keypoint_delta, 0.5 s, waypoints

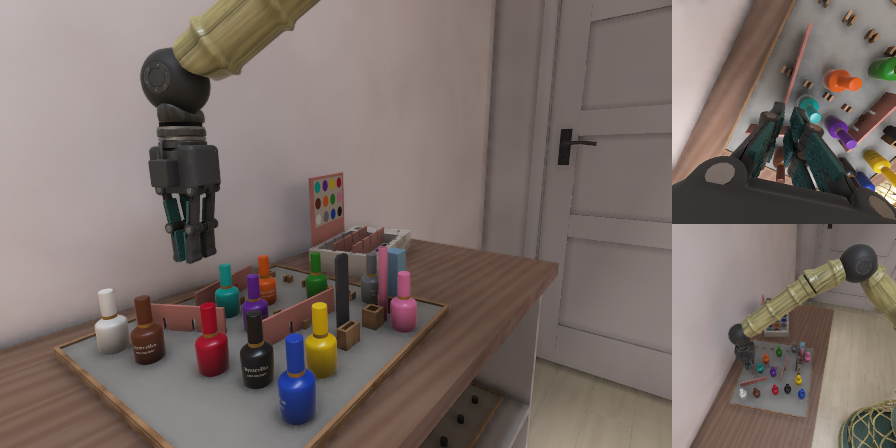R -215 140 520, 0 100 0, 92 0 -40, 11. Camera 256, -1 21 98, 100 3 0

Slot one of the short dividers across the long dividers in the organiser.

R500565501501501499501500499
